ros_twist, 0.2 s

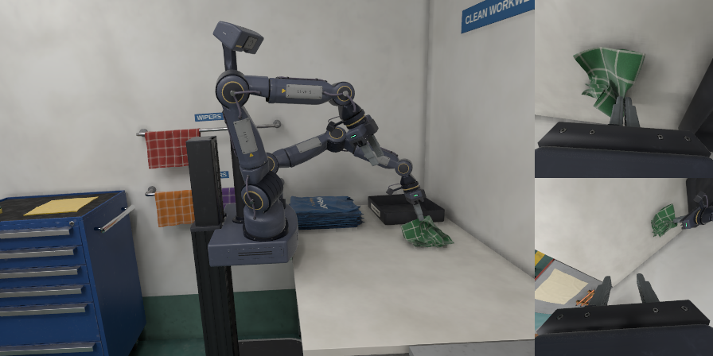R 420 -234 1221, 48 5 -87, 50 80 32, 45. L 701 117 887, 26 -18 -95, 13 98 -15, 3. Base. Camera 119 -1312 1420, -3 97 -22, 100 2 -7

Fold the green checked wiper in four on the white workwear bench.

right_twist: {linear: {x: 0.000, y: 0.000, z: 0.000}, angular: {x: 0.00, y: 0.00, z: 0.00}}
right_gripper: {position: 0.045}
left_twist: {linear: {x: 0.012, y: 0.114, z: -0.054}, angular: {x: -0.05, y: -0.03, z: -0.01}}
left_gripper: {position: 0.000}
cmd_vel: {linear: {x: 0.000, y: 0.000}, angular: {z: 0.00}}
